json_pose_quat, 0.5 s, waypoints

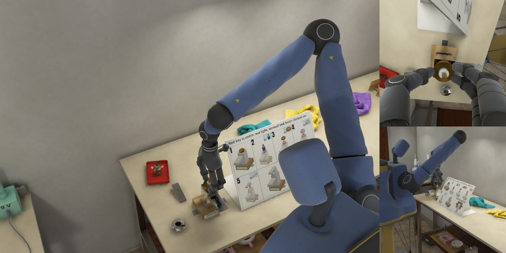R 541 -15 150, -1 -1 -100, -100 8 1, 38, tips 0 -30 175, 15 30 177, -15 31 177. Camera -303 623 1316, 64 -42 -64, -56 -83 -2
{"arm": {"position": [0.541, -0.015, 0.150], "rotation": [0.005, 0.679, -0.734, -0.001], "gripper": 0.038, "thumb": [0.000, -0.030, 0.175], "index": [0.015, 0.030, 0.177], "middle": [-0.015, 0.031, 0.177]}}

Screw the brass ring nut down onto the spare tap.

{"arm": {"position": [0.540, -0.015, 0.150], "rotation": [0.003, 0.249, -0.969, -0.001], "gripper": 0.023, "thumb": [0.000, 0.006, 0.159], "index": [0.015, 0.001, 0.167], "middle": [-0.015, 0.001, 0.166]}}
